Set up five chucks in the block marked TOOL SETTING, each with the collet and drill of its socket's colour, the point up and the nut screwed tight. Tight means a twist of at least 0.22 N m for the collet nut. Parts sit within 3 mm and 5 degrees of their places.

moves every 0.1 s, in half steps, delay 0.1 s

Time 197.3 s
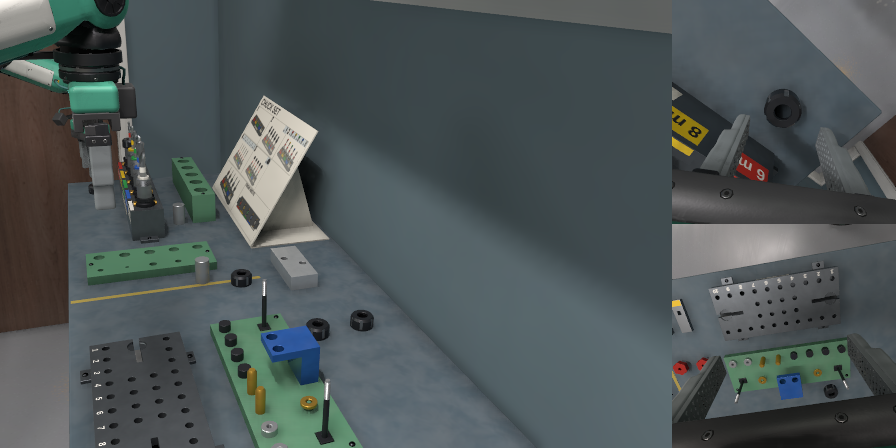C523 R432569416500600499459501591110e386533338 L339635633500600500419500559060e252548627

L498506500e508500500
hold
hold
hold
L500510498
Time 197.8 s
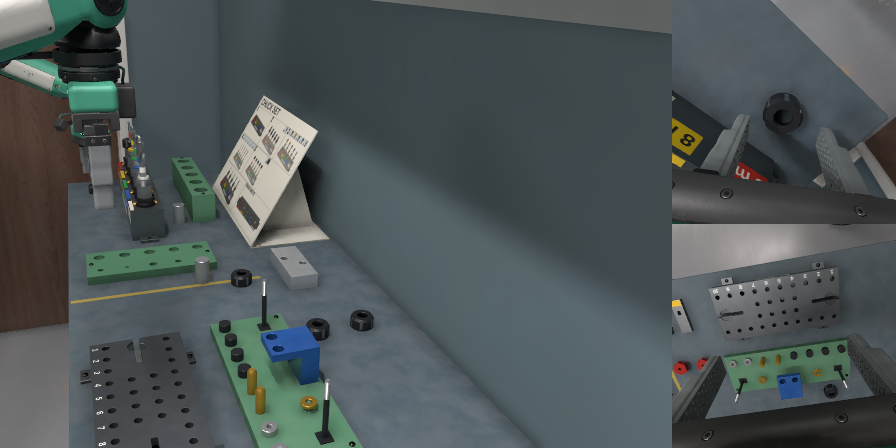C523 R432569416500600499459501591110e386533338 L339637633500600500419500558060e252548627

L500524498
L500536498
L500538498
L498532498
L498520498
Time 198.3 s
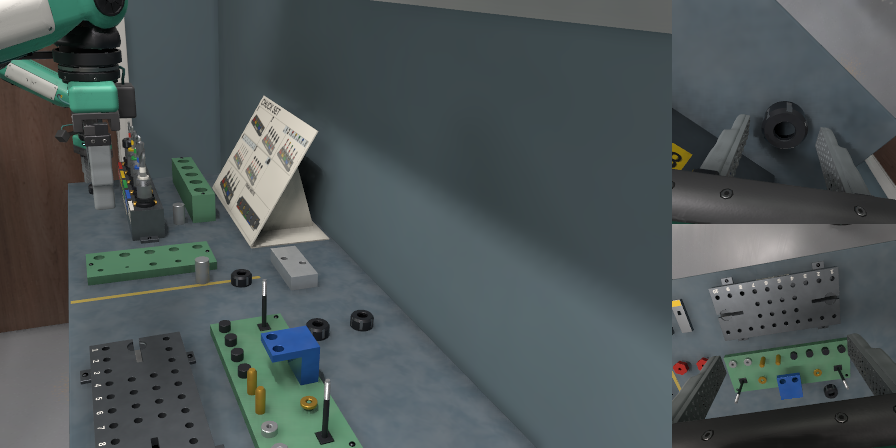C523 R432569416500600499459501591110e386533338 L339646633500600500419500559060e256549628

L498508498
hold
hold
hold
L498498500500500500460
L498498500500500500460
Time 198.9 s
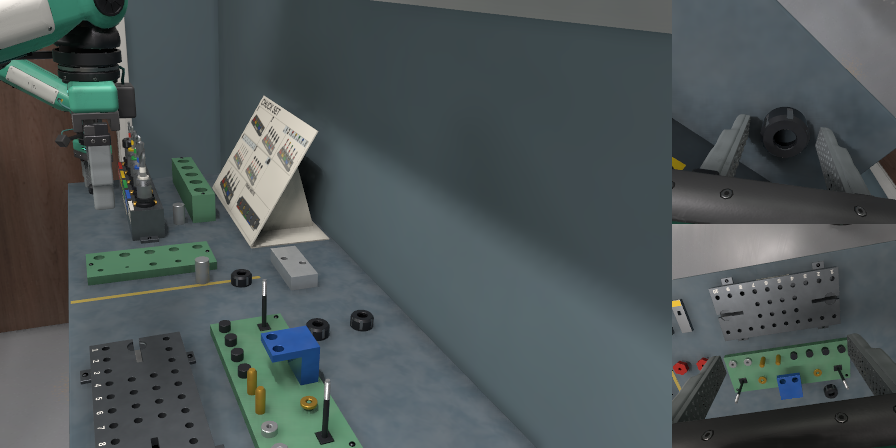C523 R432569416500600499459501591110e386533338 L339647632500600500419500559057e256550628

L498498500500500500460
L498498498500500500490
L498498498500500500490
L498498498500500500490
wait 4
L498484500
L498466500500498500500
L498436500500484500500
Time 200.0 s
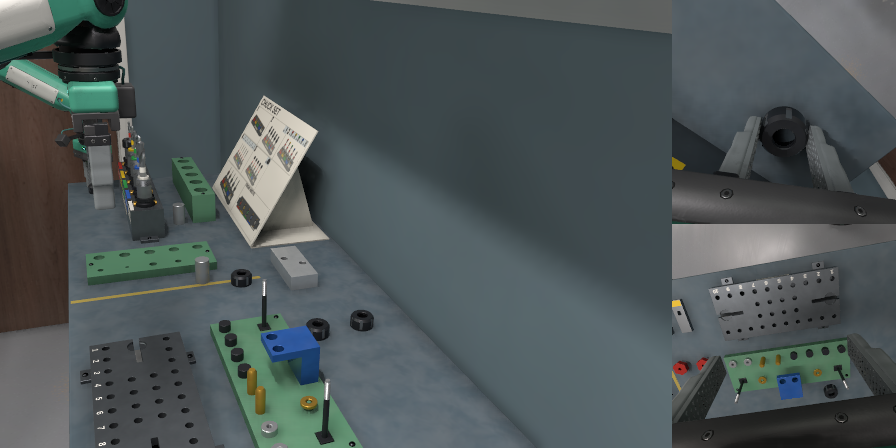C523 R432569416500600499459501591110e386533338 L339646632500600500419500559041e256550628

L500412498500470500500
L506398496500462500500
L516396492500462500500
L536400488500462500500e526478504
L552408482500462502500e550472508
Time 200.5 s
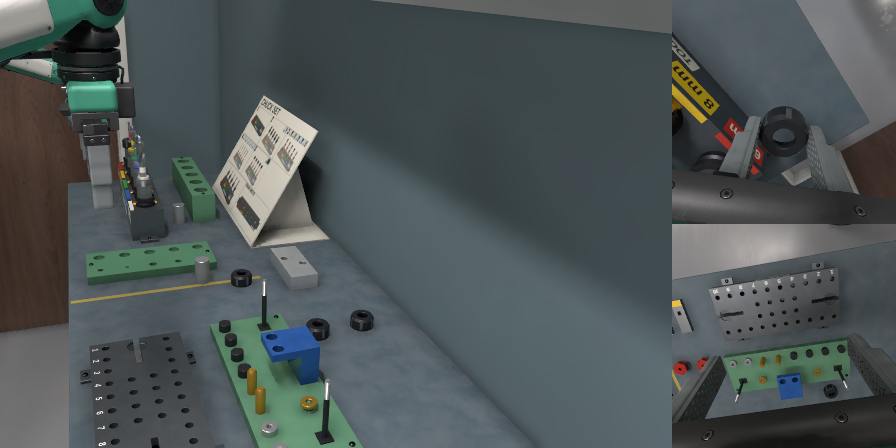C523 R432568416500600499459501591110e386533338 L342621632501600500405500533041e252546627

L562412478500462502500e560466508
L564416478500462500500
L564414478500462500500
L562418478500460500500
L556430482500460500500
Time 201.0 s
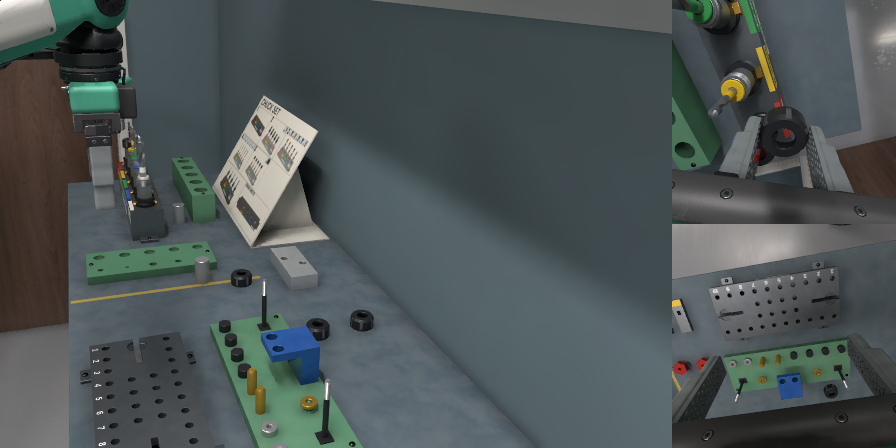C523 R432569416500600499459501591110e386533338 L357601627499600500400499501041e264539629

L546448484500462500500
L534482488500462500500
L524512492500464498500
L512524496500476498500
L502522498
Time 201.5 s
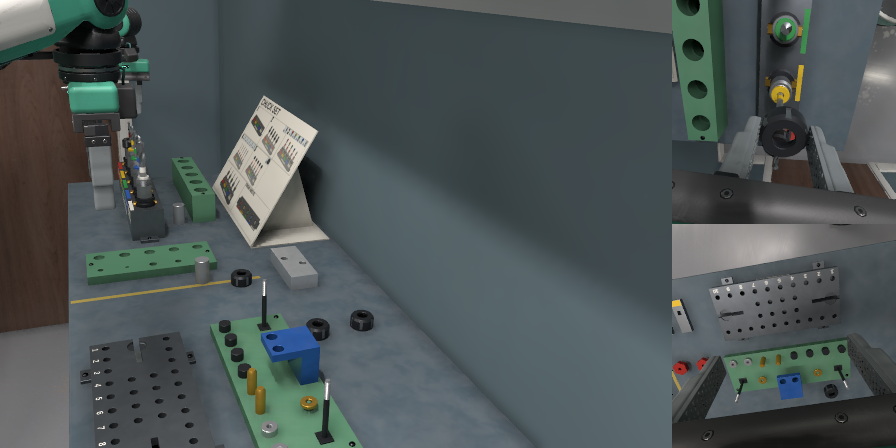C523 R432569416500600499459501591110e386533338 L370593624499600500407500464041e277535629

L498510498
L498502498
hold
hold
L498514500
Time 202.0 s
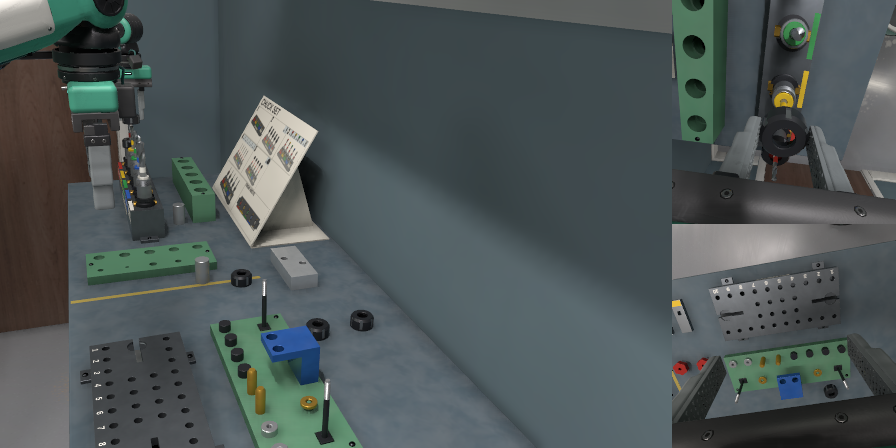C523 R432569416500600499459501591110e386533338 L370595624500600500407500462041e277536629

L498532500
L496544500
L498546500e510504500
L498548500e512504500
L498546500e514510500
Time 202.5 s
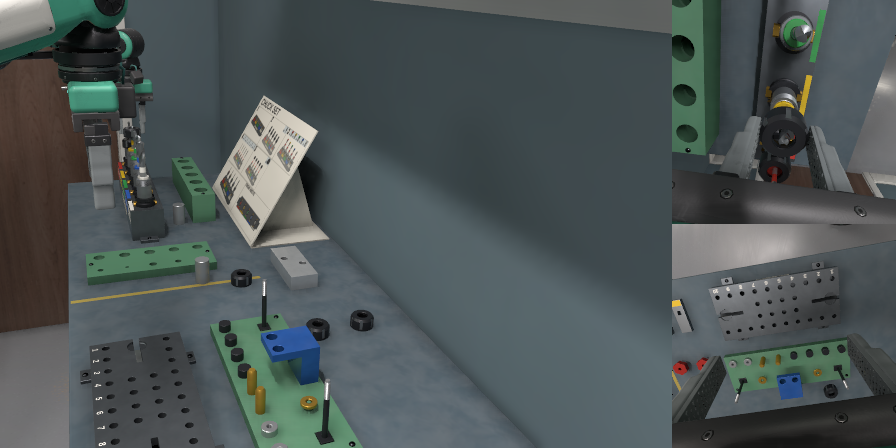C523 R432568416500600499459501591110e386533338 L370605624500600500407500462041e277538629

L498540498e512512500
L498530498e512510500
L498520500e510506500
L498514500e508504500
L498508498e508506500
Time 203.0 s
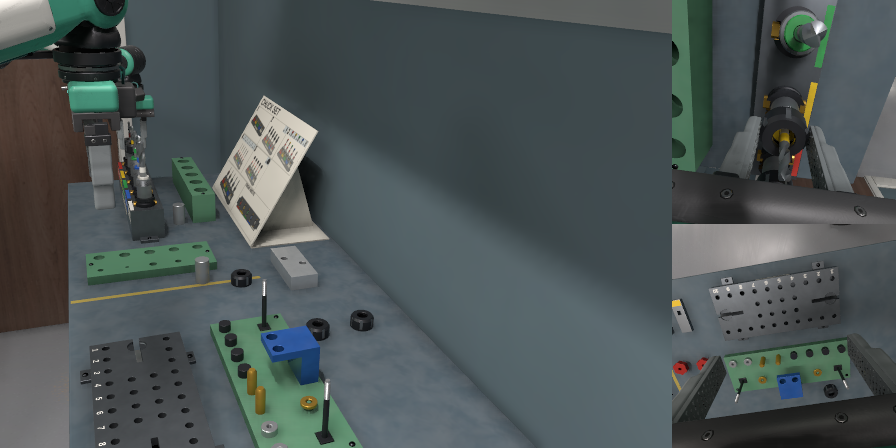C523 R432569416500600499459501591110e386533338 L370614624500600500407500462041e279540629

L498504498
hold
hold
hold
L498502500500540502500
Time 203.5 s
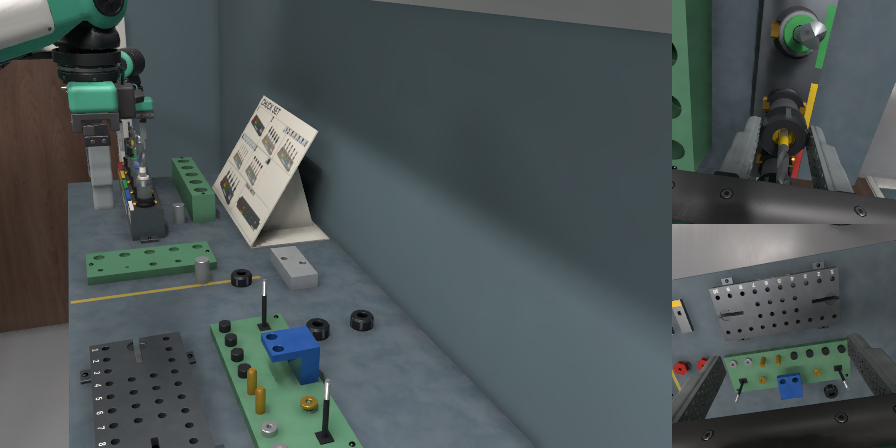C523 R432569416500600499459501591110e386533338 L370615624500600501407500462041e279540629

L498502500500580500500
L500502500500596500500
L500502500500598500500e506502500
L500502500500600500500
L500502500500598500500
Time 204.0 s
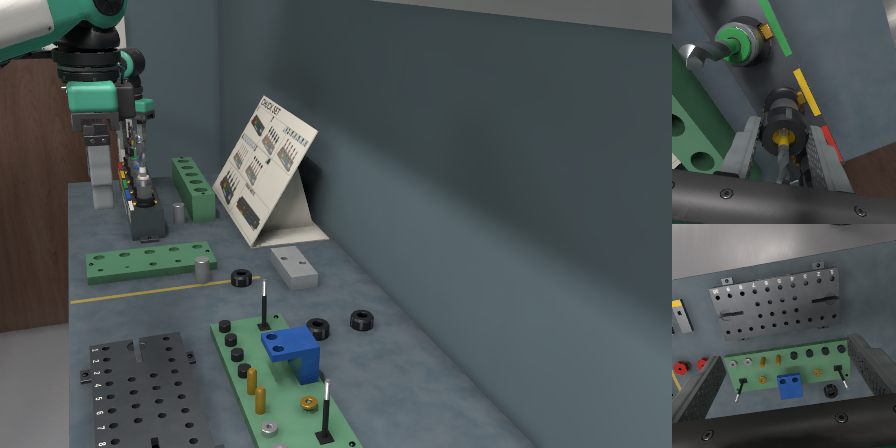C523 R432568416500600499459501591110e386533338 L370615624500600500409500541041e279541629

L500502500500598500500e510498498
L500502500500598500500
L500502500500598500500
L500502498500590500500
L500502498500560500500
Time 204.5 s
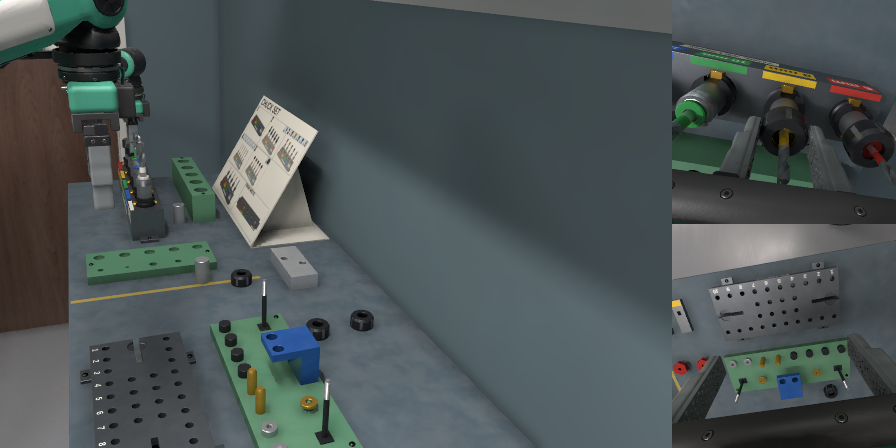C523 R432568416500600499459501591110e386534338 L370615624499600500473500596041e279542629

hold
hold
hold
L498502500500502498512
L498500500500494498500
L498498500500454500500
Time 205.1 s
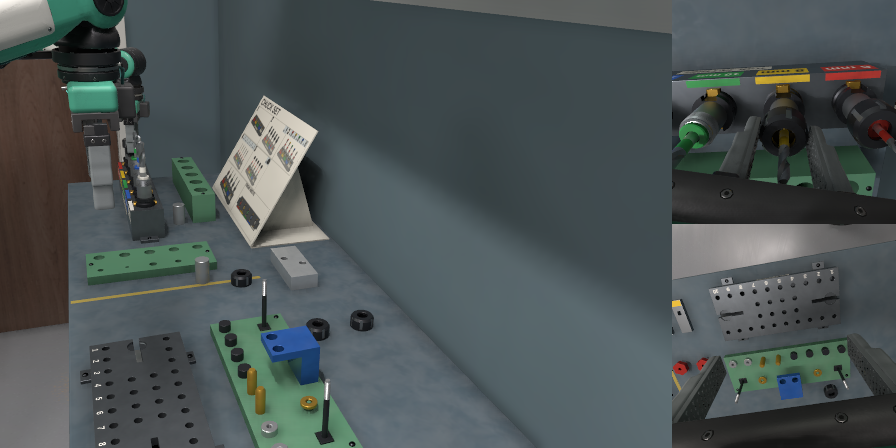C523 R432569416500600499459501591110e386534338 L370615624499600500483500598049e279542629

L498496498500412500500
L496498498500392500500
L496500498500390500500e502496500
L498498500500390500500
L498498500500388500500
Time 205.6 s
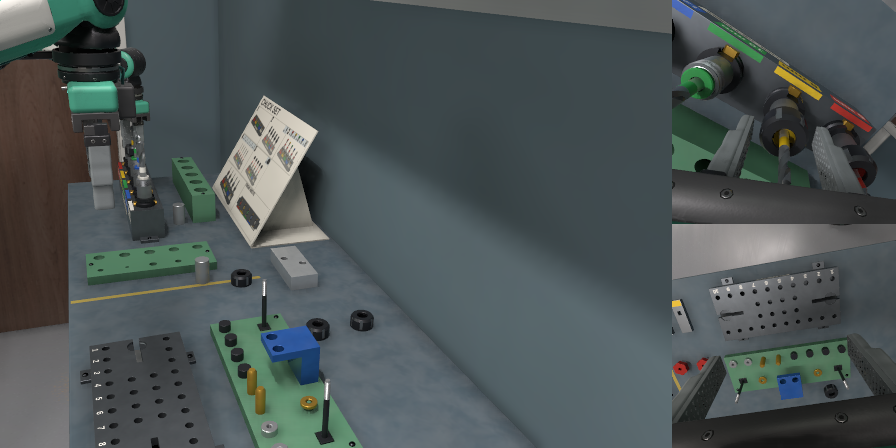C523 R432568416500600499459501591110e386534338 L370615624499600500421499562053e279542629

L498500498500388500500e508494498
L498498498500388500500
L498496498500388500500
L498498500500388500500
L498498500502388500500
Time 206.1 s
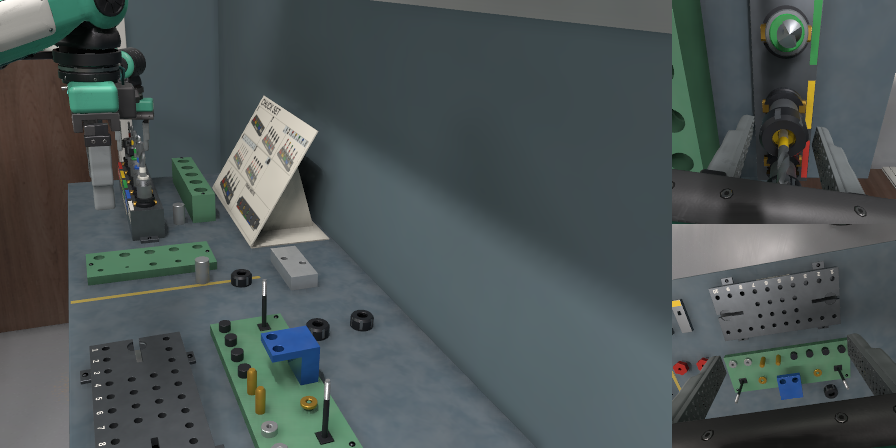C523 R432568416500600499459501591110e386534338 L370615624499600500411499455053e279541629

L498498500502388500500e504498500
L498498498500388500500
L498498498500388500500e504496500
L498500500500388500500
L498498500500390500500e506492498
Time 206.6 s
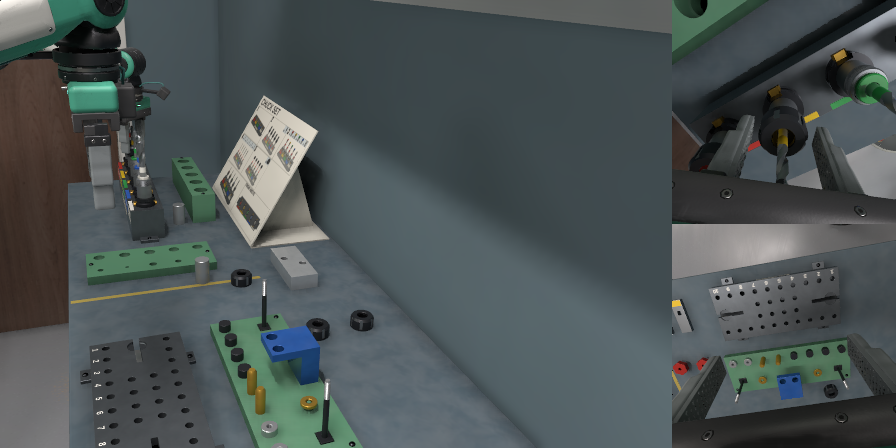C523 R432569416500600499459501591110e386534338 L370615624499600500482500402053e279541629

L498498500500390500500
L500496498502388500500
L498498498502388500500
L496500500500388500500e504496500
L498498500500388500500
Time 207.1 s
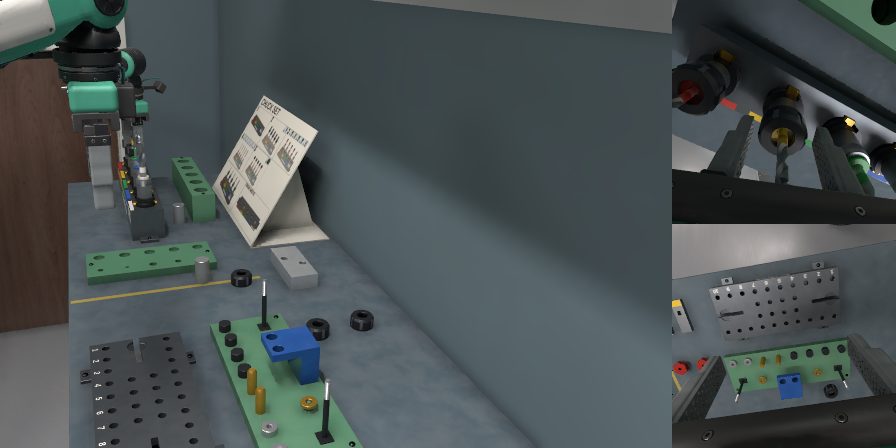C523 R432569416500600499459501591110e386534338 L370615624499600500581501441053e279540629

L498498500500386500500
L498500498502388500500
L498498500502388500500e506492498
L498498500500388500500
L498496500500390500500
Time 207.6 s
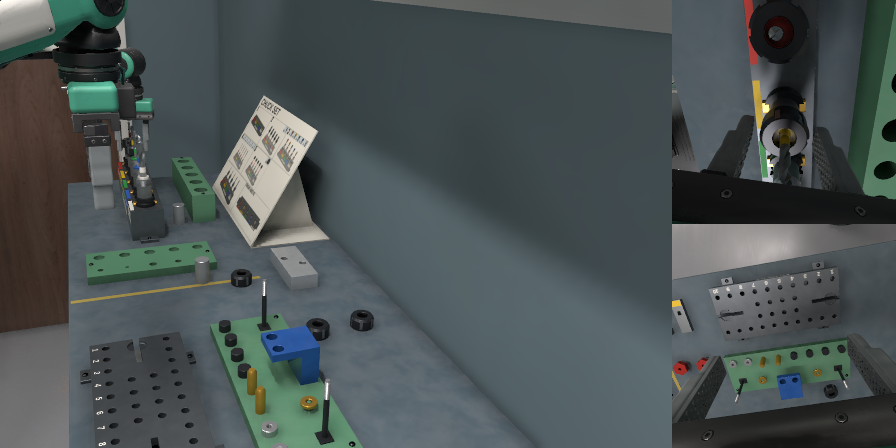C523 R432569416500600499459501591110e386534338 L370616624499600501595501530053e279540629

L498498498500390500500
L498498498500396500500
L498498500500434500500
L498498500500474500500
hold
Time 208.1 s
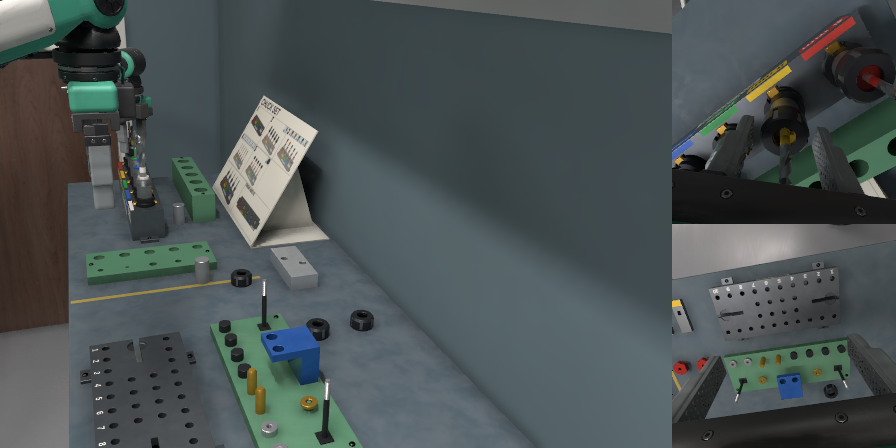C523 R432569416500600499459501591110e386534338 L370615624499600500536500593053e279540629

hold
L498500498500502500460
L498500500500500500460
L498498500500500500460
L498498500500500500490e504494500
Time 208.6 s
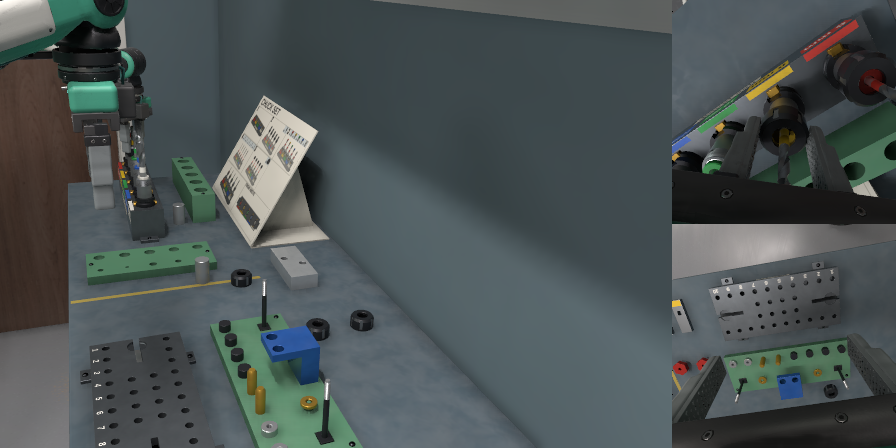C523 R432569416500600499459501591110e386534338 L370615624499600500535500594041e279540629

L498498500500508500490e502494500
L498498500500546500490e502498500
L498498500500586500500
L498498500500608500500
L498498500500612498500e502500500
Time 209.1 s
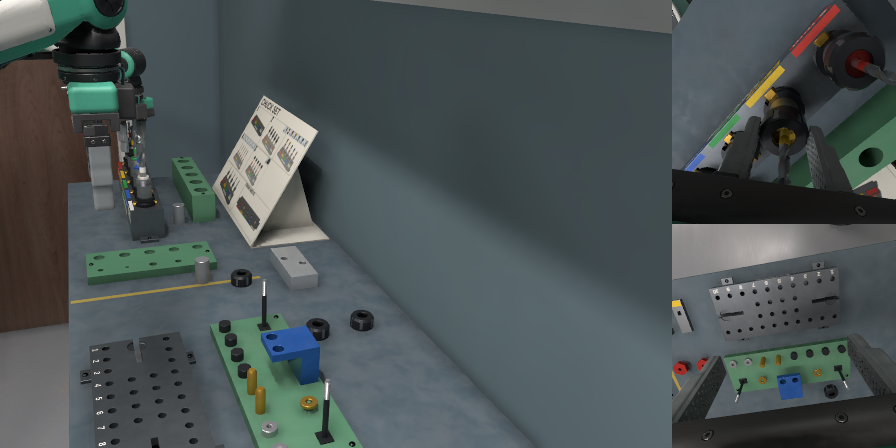C523 R432569416500600499459501591110e386534338 L370615624499600500563500577041e279540629

L498498500500610498500
L498498500500610500500
L498498500500612500500e502502500
L498498500500612500500
L498498500500612500500
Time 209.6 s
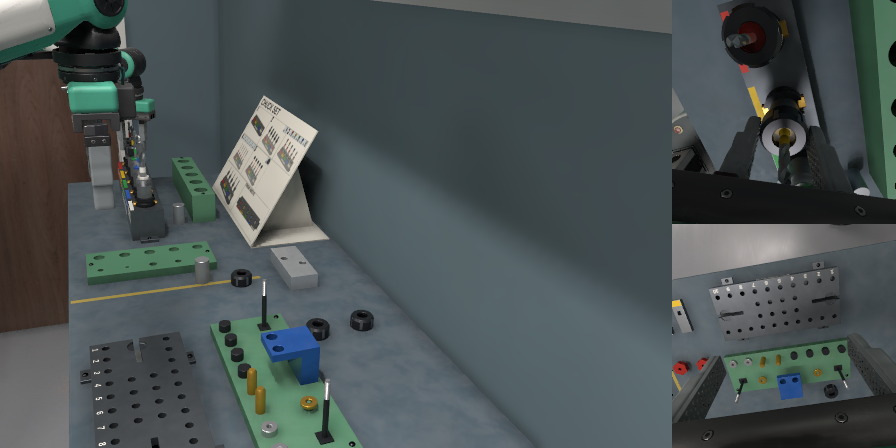C523 R432569416500600499459501591110e386534338 L370615624499600500599501486041e279540629

L498498500500614500500e502502500
L498498500500610498500
L498498500500612500500e502500500
L498498500500612500500
L498498500500610500500e504500500
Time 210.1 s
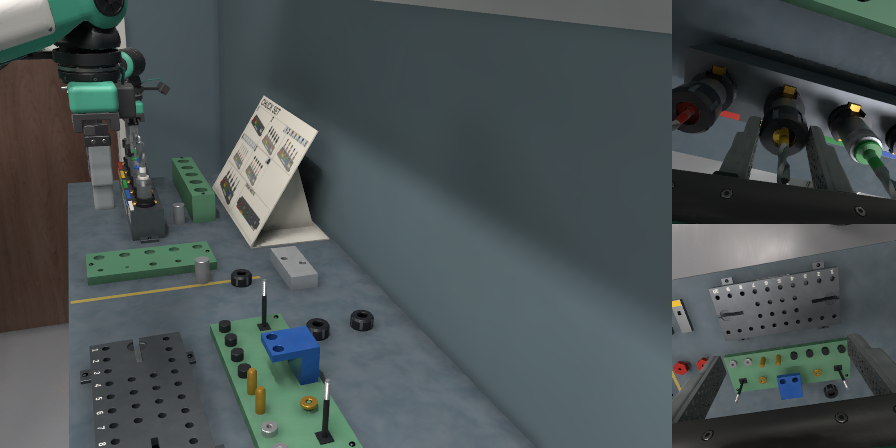C523 R432568416500600499459501591110e386533338 L370615624499600501529501404041e279541629

L498498498500610500500
L498498498500612500500
L498498498498612500500e508496498
L498498498498612500500
L498498498500612500500
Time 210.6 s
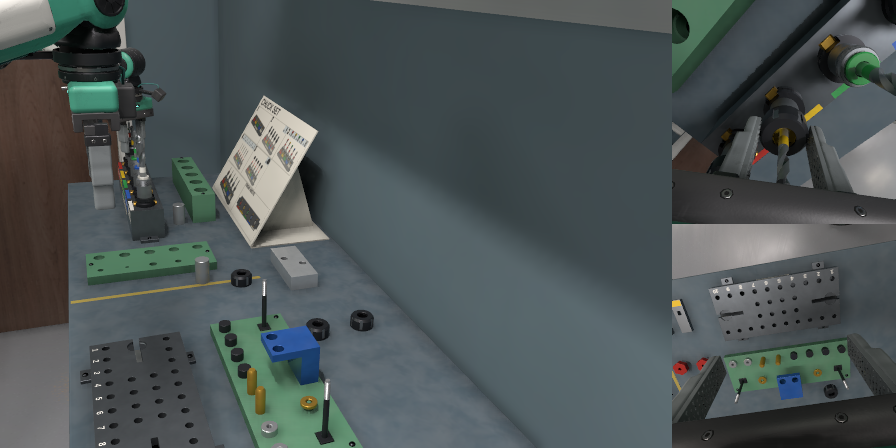C523 R432569416500600499459501591110e386534338 L370615624500600501442500419041e279541629

L498498498500612500500
L498498498500612500500e506500500
L498498498500612500500
L498498498500612502500
L498498498500612502500
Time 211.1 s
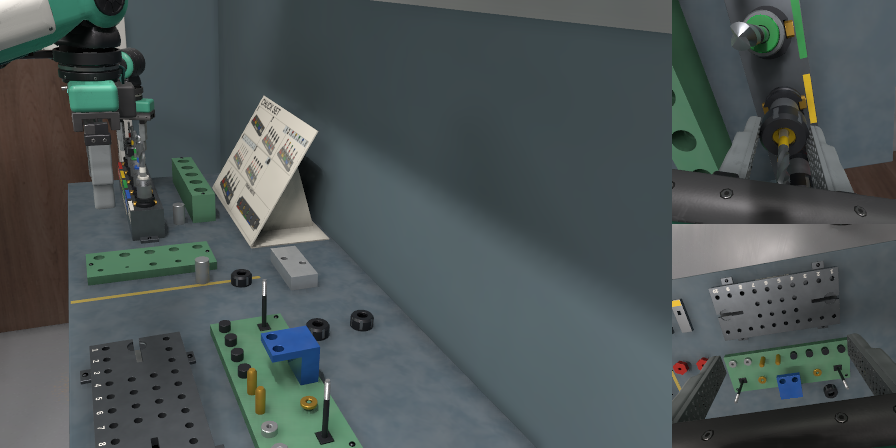C523 R432568416500600499459501591110e386534338 L370616624500600501400500507041e278541629

L498498498500612500500e504500500
L496498498500612500500
L496498498500612500500
L498498500500606502500e510498498
L498498500500566502500
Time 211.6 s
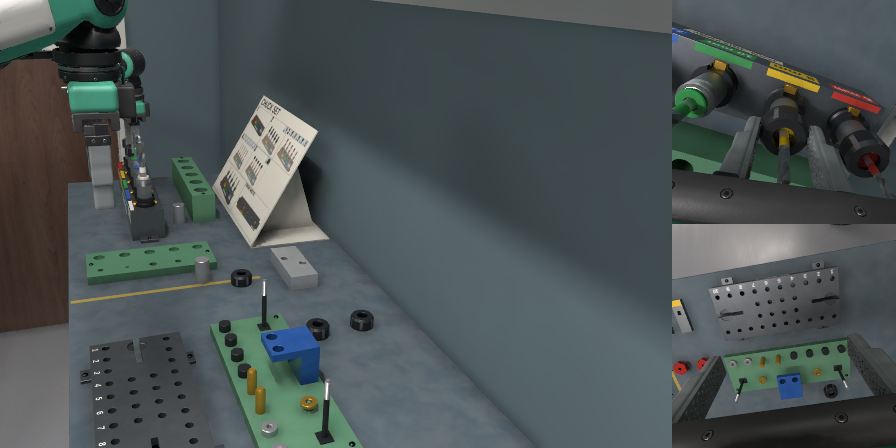C523 R432569416500600499459501591110e386534338 L370616624500600500455500589041e278543629

L498498500500526500500
hold
hold
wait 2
L496498500
hold
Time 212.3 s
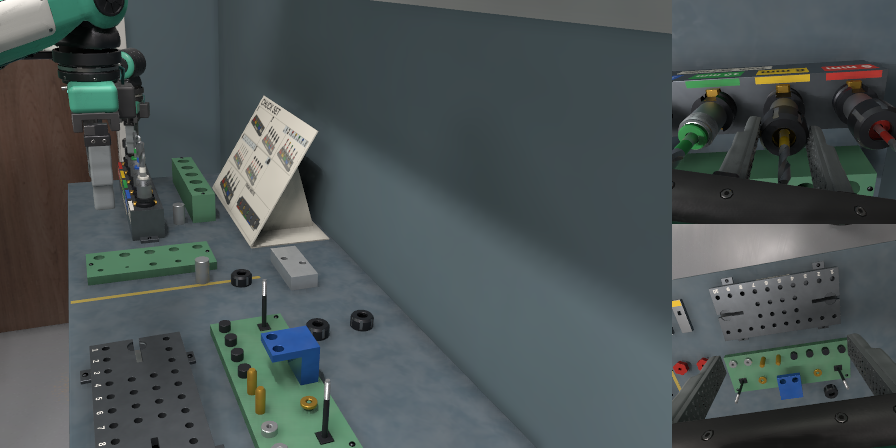C523 R432569416500600499459501591110e386535338 L370616624500600500483500598041e279542629

hold
L496498500500500500512
L498498500
hold
hold
L498498498500476500500
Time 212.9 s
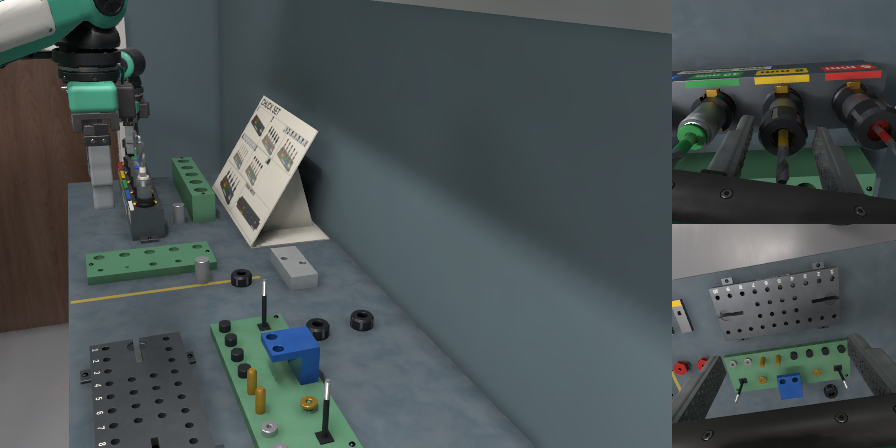C523 R432569416500600499459501591110e386535338 L370616624500600500483500598053e278542629

L498498498502432500500
L498500500502400500500
L498500500500390500500e504498500
L498498500500388500500
L498496498500386500500
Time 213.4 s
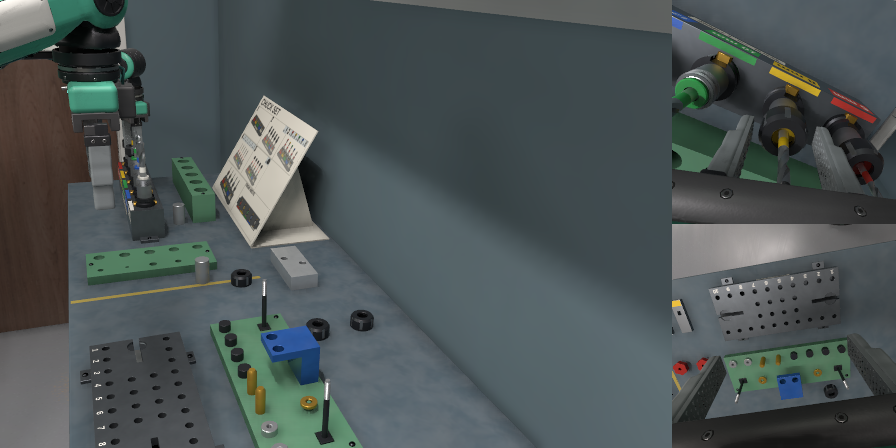C523 R432568416500600499459501591110e386534338 L370616624499600501422499562053e279542629

L498498498500386500500e508494498
L498498500500388498500
L498498500500390498500
L498498500500390500500
L498500498500388500500e506496500
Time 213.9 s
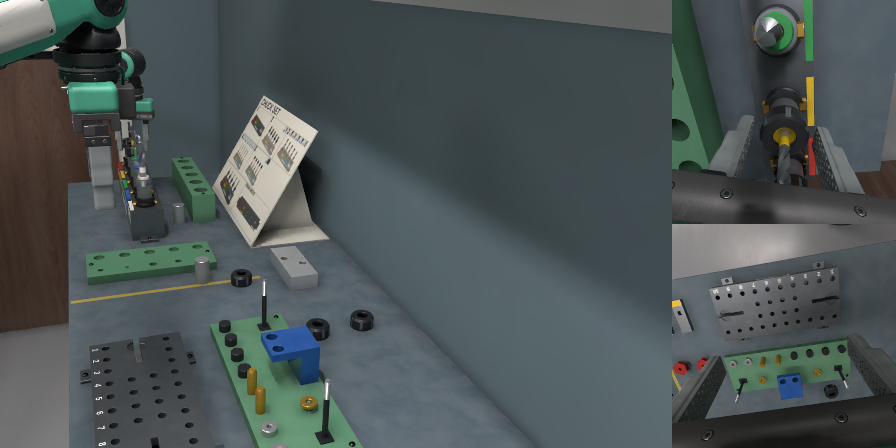C523 R432569416500600499459501591110e386535338 L370616624500600500407500464053e279542629

L498498498500390500500
L498498500500388500500
L498498500500386500500e508494498
L498498500500388500500
L498498498502388500500
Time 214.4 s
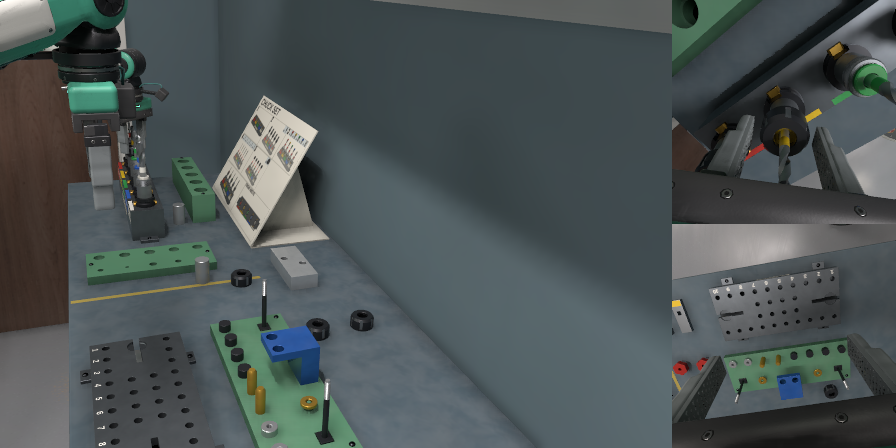C523 R432569416500600499459501591110e386535338 L370616624499600500472500404053e279541629

L498498498500388500500
L498498500500390500500e504498500
L498498500500390500500
L498498498502388500500
L498500498500388500500e508492498
